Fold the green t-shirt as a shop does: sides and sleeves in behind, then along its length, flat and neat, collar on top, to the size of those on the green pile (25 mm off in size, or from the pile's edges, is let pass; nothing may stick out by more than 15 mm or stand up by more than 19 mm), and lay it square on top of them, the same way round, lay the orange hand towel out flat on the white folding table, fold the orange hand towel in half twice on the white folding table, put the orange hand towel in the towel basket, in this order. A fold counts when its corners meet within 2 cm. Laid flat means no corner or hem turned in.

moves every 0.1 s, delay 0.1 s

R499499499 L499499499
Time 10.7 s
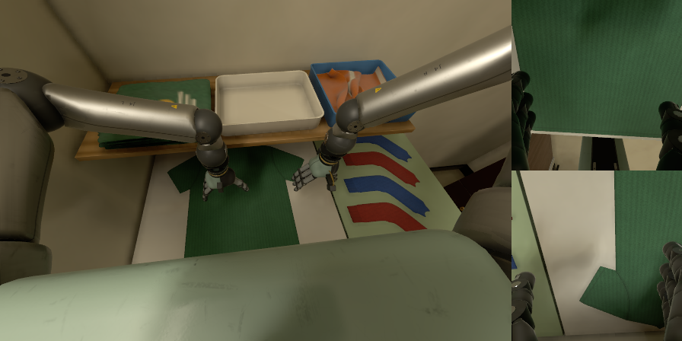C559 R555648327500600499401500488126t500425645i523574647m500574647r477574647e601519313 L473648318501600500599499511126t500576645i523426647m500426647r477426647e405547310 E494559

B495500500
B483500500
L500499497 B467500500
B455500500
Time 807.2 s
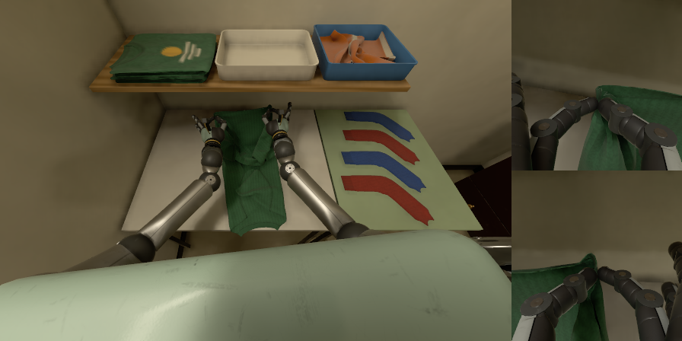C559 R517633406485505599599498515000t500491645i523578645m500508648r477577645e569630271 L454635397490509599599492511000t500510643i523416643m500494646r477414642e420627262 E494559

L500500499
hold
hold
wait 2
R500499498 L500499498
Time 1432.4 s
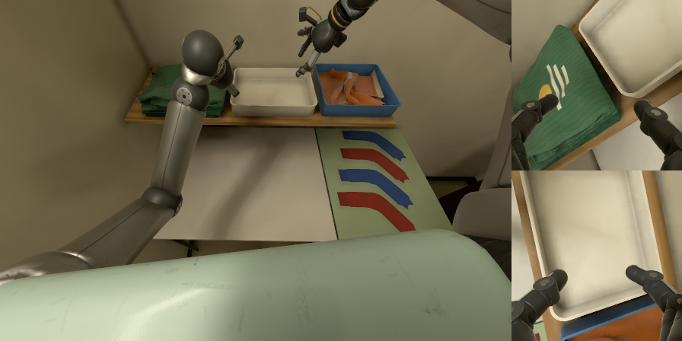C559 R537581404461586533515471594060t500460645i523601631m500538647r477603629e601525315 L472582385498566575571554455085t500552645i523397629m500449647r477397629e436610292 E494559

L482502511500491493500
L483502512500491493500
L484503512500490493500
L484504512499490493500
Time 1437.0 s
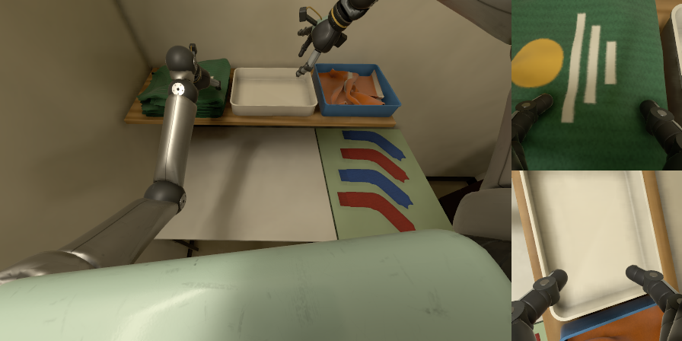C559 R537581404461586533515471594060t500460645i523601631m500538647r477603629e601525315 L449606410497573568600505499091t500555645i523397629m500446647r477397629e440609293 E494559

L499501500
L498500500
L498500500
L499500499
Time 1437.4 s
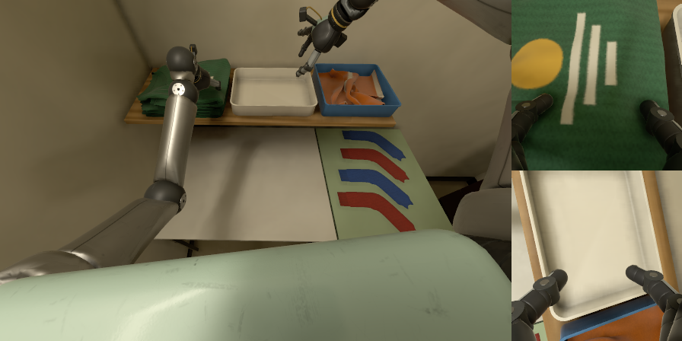C559 R537581404461586533515471594060t500460645i523601631m500538647r477603629e601525315 L448606411497573568600505499091t500555645i523397629m500446647r477397629e440609293 E494559

hold
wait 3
L499500499
L499500500
L499500500
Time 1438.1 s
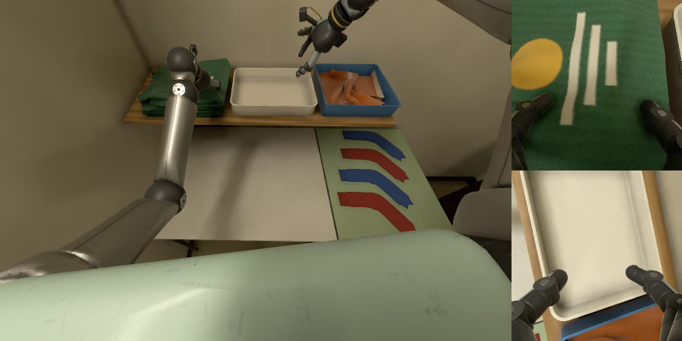C559 R537581404461586533515471594060t500460645i523601631m500538647r477603629e601525315 L449607411497573568600505499091t500555645i523397629m500446647r477397629e440609293 E494559

L499500499
L499501499
hold
hold
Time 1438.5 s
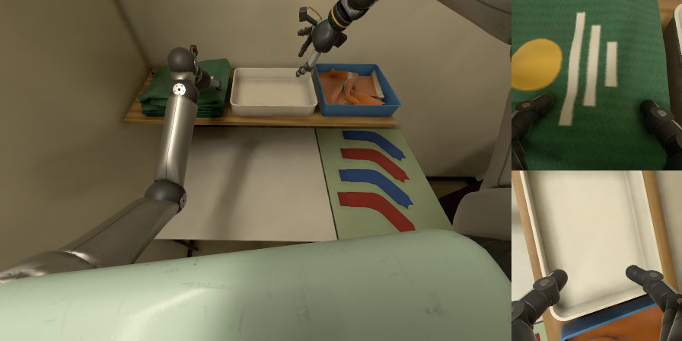C559 R537581404461586533515471594060t500460645i523601631m500538647r477603629e601525315 L449607412497573568600505499091t500555645i523397629m500446647r477397629e440609293 E494559

L499499499
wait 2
L498499496
L498499493
L499500491
L499500492
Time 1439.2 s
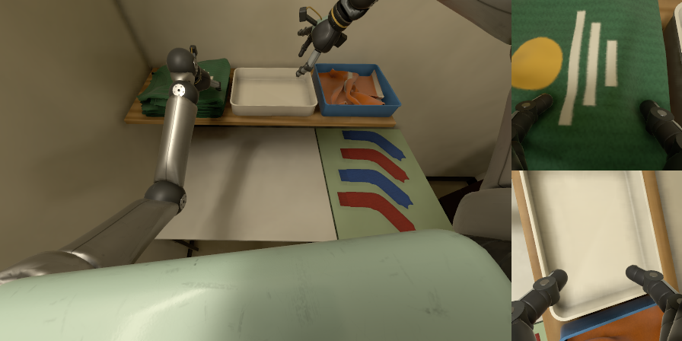C559 R537581404461586533515471594060t500460645i523601631m500538647r477603629e601525314 L448607411497573568600505499091t500555645i523397629m500446647r477397629e440609292 E494559

L499499492t500501500
L499499492
L499500492
L498500492t500501499
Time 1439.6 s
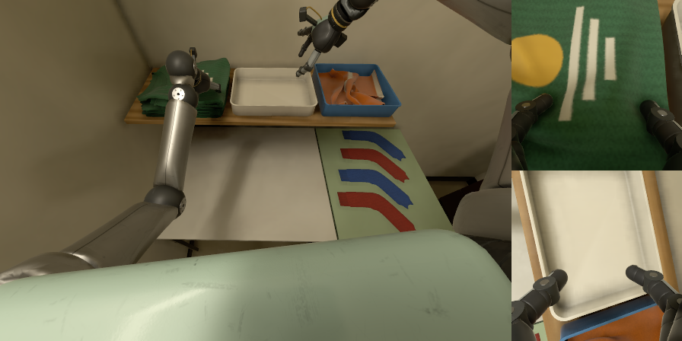C559 R537581404461586533515471594060t500460645i523601631m500538647r477603629e601525315 L449607408497573568600505499091t500555645i523397629m500446647r477397629e440611291 E494559

L498499491m500499500
L499499491
L499500492
L498499492
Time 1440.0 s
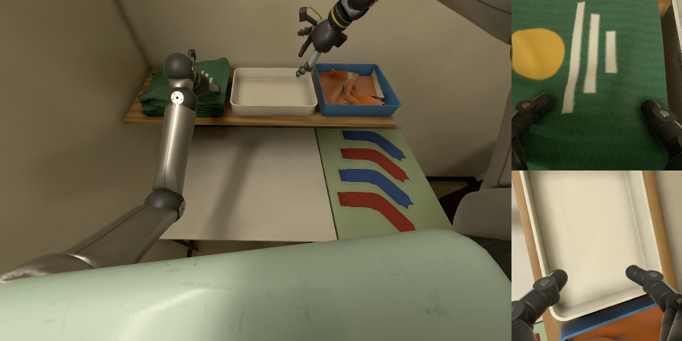C559 R537581404461586533515471594060t500460645i523601631m500538647r477603629e601525315 L449608405497573568600505499092t500556645i523397629m500446647r477397629e439613289 E494559

L498499492
L499500492
hold
Lt500500501
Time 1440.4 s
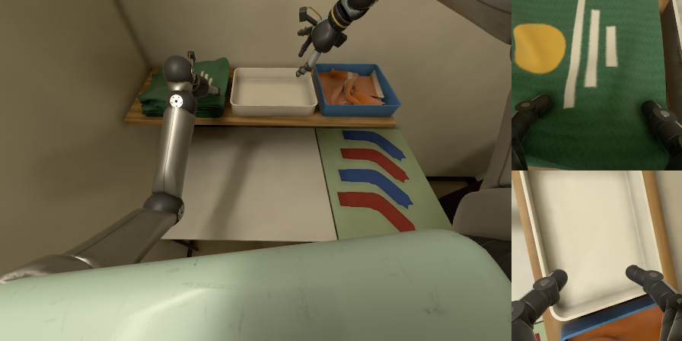C559 R537581404461586533515471594060t500460645i523601631m500538647r477603629e601525315 L448608402497573568600505498093t500556644i523397629m500446647r477397629e438614287 E494559

L499499498
hold
L499498498
L498491498t500499500
L497484497
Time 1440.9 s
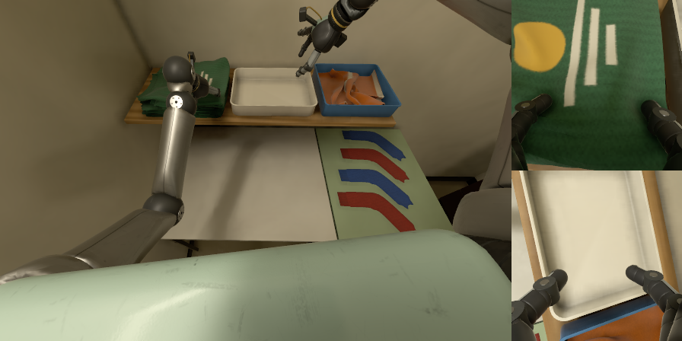C559 R537581404461586533515471594060t500460645i523601631m500538647r477603629e601525315 L448606402497573568600505499093t500556645i523397629m500446647r477397629e438614287 E494559

L497482497
L496483497
L494486498
L492490499500500501500
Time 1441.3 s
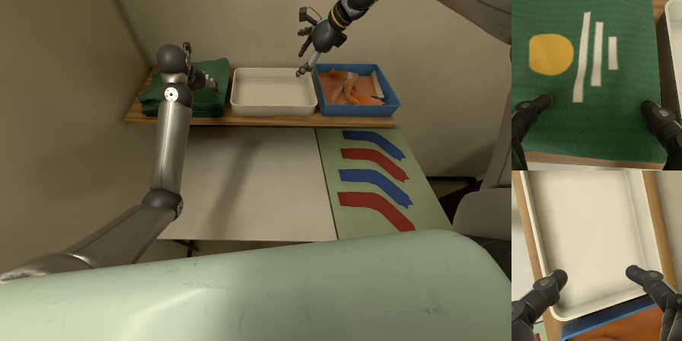C559 R537581404461586533515471594060t500460645i523601631m500538647r477603629e601525315 L447600401497573568600505499092t500556645i523397629m500446647r477397629e438612290 E494559

L488492501
L482492502500500502500
L478493502
L475494503500500502500
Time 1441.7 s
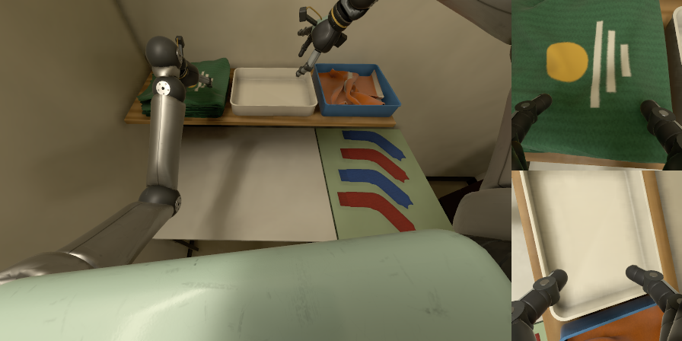C559 R537581404461586533515471594060t500460645i523601631m500538647r477603629e601525315 L441597402495573568600508499092t500555645i523397629m500446647r477397629e436610291 E494559

L473495504
L473496504500500502500
L474498504500500501500
L474499505501500500500
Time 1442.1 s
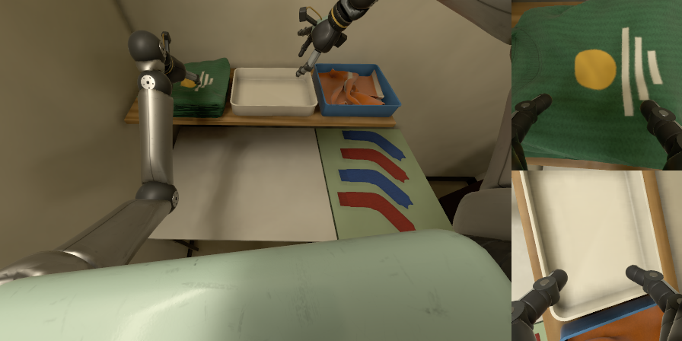C559 R537581404461586533515471594060t500460645i523601631m500538647r477603629e601525315 L430595404494573568599510498092t500555645i523397629m500446647r477397629e435608293 E494559

L476502506501500498500
L476504507
L477504506500500498500
L480505506
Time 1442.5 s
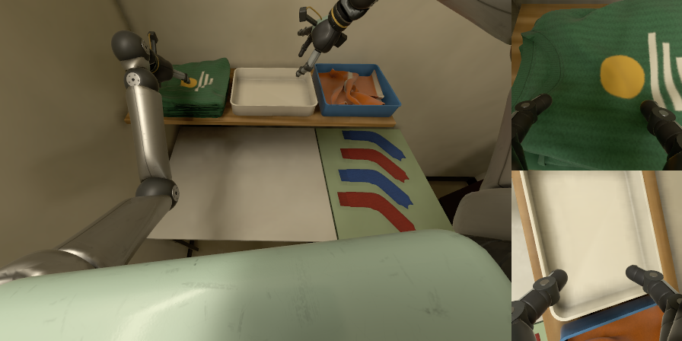C559 R537581404461586533515471594060t500460645i523601631m500538647r477603629e601525315 L420597408496573568600508498092t500555645i523397629m500446647r477397629e436607295 E494559

L484507504500500498500
L488507502
L493508501501500499500
L496512501500499499500
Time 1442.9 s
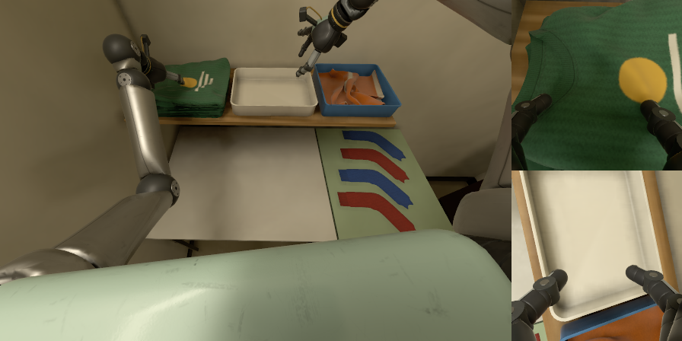C559 R537581404461586533515471594060t500460645i523601631m500538647r477603629e601525314 L414601410498573568600505498092t500555645i523397629m500446647r477397629e437605296 E494559

L497515500500499499500
L498515499500500499500
L499510498
L499503499
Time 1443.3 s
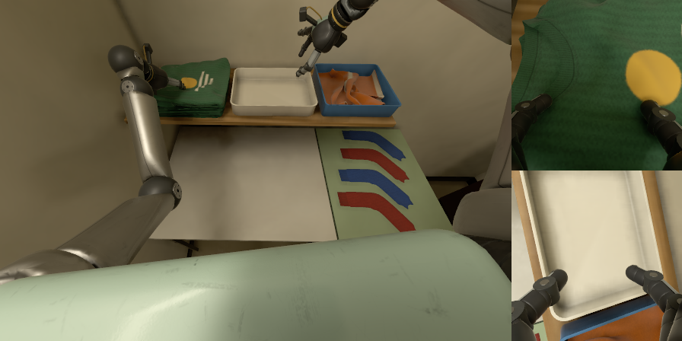C559 R537581404461586533515471594060t500460645i523601631m500538647r477603629e601525314 L413607410499573568600504498092t500556645i523397629m500446647r477397629e438607294 E494559

hold
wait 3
L499500499
L499501500
hold
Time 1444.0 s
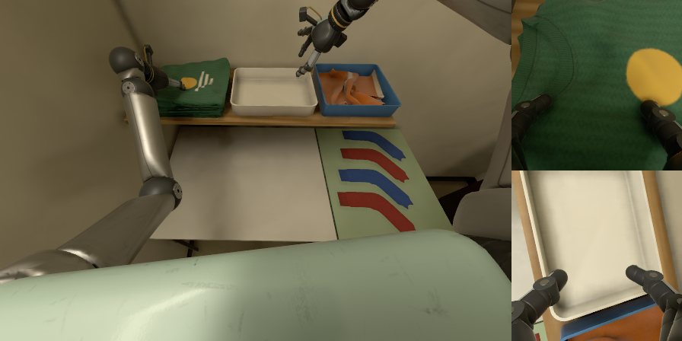C559 R537581404461586533515471594060t500460645i523601631m500538647r477603629e601525315 L413607411498573568600504498092t500556645i523397629m500446647r477397629e438607295 E494559

L499500500
L499500500t500500499
L500501500
hold
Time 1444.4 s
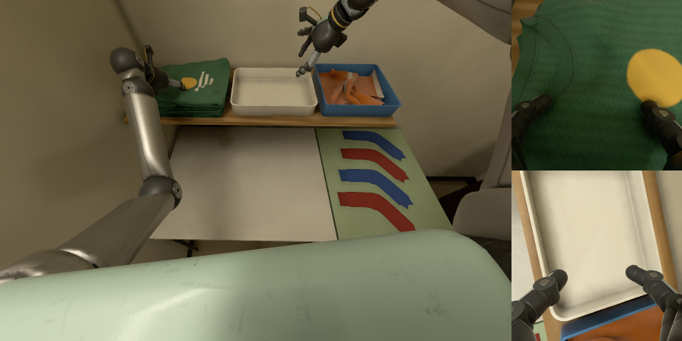C559 R537581404461586533515471594060t500460645i523601631m500538647r477603629e601525315 L413608411499573568600504498092t500555645i523397629m500446647r477397629e438607295 E494559

Lt500501500
L499500499
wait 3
Lt500499501
L500500500
L500501500
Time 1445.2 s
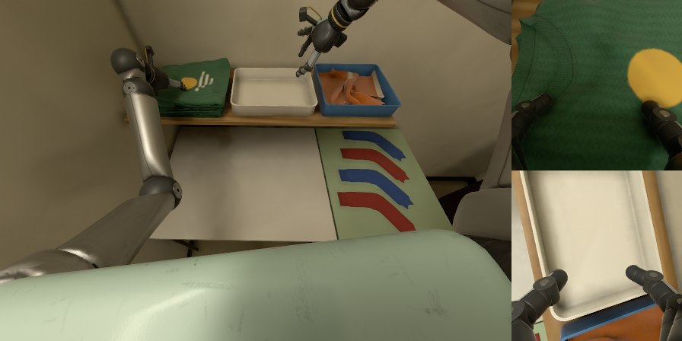C559 R537581404461586533515471594060t500460645i523601631m500538647r477603629e601525315 L413608412499573568600504498093t500556645i523397629m500446647r477397629e438607295 E494559

L499501500
L499501500
hold
hold
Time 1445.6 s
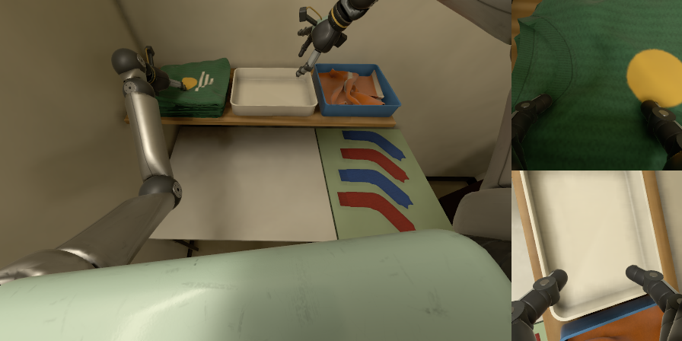C559 R537581404461586533515471594060t500460645i523601631m500538647r477603629e601525315 L413609412499573568600503498092t500556645i523397629m500446647r477397629e438606295 E494559

hold
L499501499t500499500
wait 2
L500500500
hold
L499501500
